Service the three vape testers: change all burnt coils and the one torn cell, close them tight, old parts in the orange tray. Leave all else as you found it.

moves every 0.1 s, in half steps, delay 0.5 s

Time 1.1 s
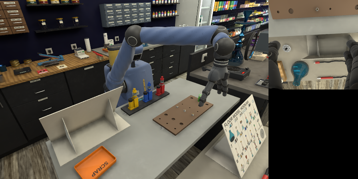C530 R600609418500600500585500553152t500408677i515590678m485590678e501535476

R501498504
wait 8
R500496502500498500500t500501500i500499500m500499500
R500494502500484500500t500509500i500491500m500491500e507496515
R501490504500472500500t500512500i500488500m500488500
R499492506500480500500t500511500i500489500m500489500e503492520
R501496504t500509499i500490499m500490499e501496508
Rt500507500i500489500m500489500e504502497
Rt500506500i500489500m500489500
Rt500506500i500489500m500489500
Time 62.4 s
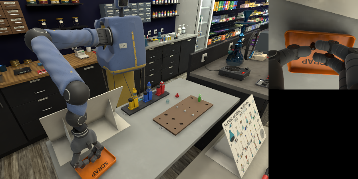C530 R442656362500600500567500574004t500484658i515513660m485510660e380531446

Rt500496499i500505500m500505500
R501496504t500494500i500507500m500509500
Rt500496500m500508500
Ri500503500
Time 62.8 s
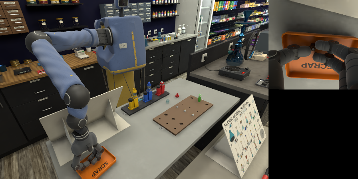C530 R442657362500600500567500574006t500483659i515514660m485510660e380532446

hold
hold
hold
hold
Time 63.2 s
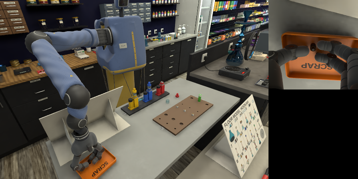C530 R442657362500600500567500574019t500478658i515520660m485519660e380532446

hold
hold
R500496502
R498496502
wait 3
R500482502
R503468504
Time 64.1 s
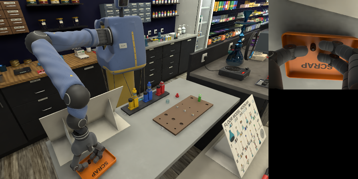C530 R441657362500600500567500574020t500477658i515520660m485520660e380532446

R509460507
R519462515
R539474528
R559482538
R578488549e531496491
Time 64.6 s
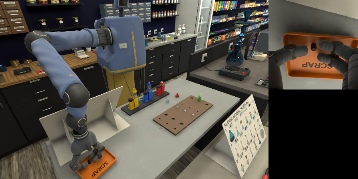C530 R441654362500600499567500574020t500477658i515520660m485520660e379531446

R591492557502502500500e537496490
R596494560502504500500e544502486
R594496559e544506486
R594496559500502500500e548506485
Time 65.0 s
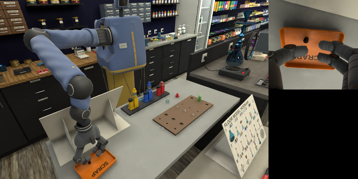C530 R449649367500600499568501574020t500477658i515520660m485520660e380528446

R594496559500504500500e551504487
R594496561e553508487
R594496561500502500500e553504489
R592496561500504500500
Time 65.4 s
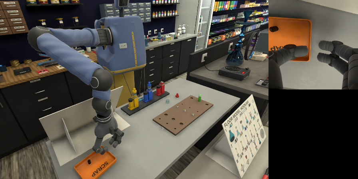C530 R469648379500600500569500572020t500477658i515520660m485520660e388527444

R592494563
R591494565502504498500
R589496568e557506492
R587496568500504500500e562504493
